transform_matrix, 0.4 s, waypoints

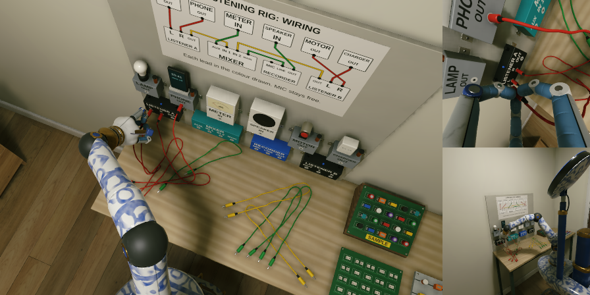R 592 313 210, 71 -9 -70, -69 11 -71, 7, tips 0 -9 129, 12 4 132, -11 6 132. Base. Camera 199 -103 1282, 35 13 -93, 38 -92 1
matrix: -0.145 -0.693 0.706 0.592 -0.989 0.114 -0.092 0.313 -0.016 -0.712 -0.702 0.210; gripper: 0.007; thumb: 0.000 -0.009 0.129; index: 0.012 0.004 0.132; middle: -0.011 0.006 0.132
base: 0.000 0.000 0.000

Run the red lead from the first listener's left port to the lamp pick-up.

matrix: -0.001 -0.684 0.729 0.636 -1.000 0.009 0.008 0.342 -0.012 -0.729 -0.684 0.236; gripper: 0.000; thumb: 0.000 -0.008 0.129; index: -0.004 0.001 0.119; middle: 0.003 0.001 0.120
